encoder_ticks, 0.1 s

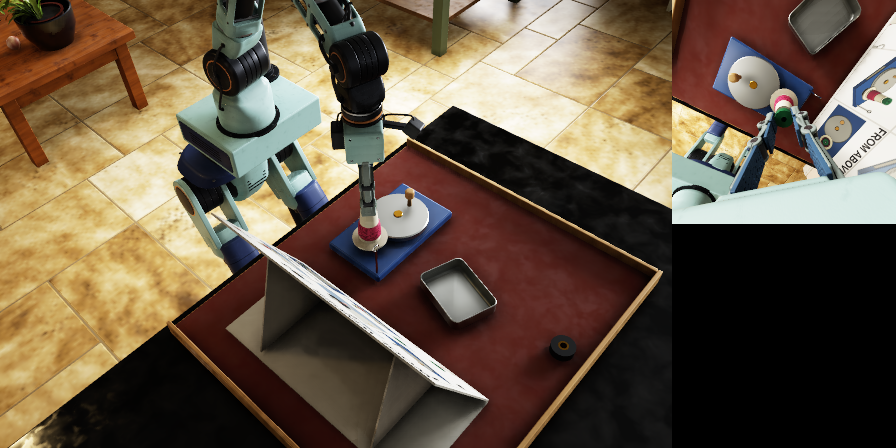R joints -8 17 -22 95 7 69 117, 497 -83 1076, 1 0 -100, 72 -69 0, 27. Torso joints 341. Base. Camera 1051 -626 1853, -52 44 -73, 70 71 -8
1960,2247,1794,3127,2132,2832,3382,27,341,0,0,2048

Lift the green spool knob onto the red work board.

2000,2243,1841,3123,2118,2835,3090,21,341,0,0,2048
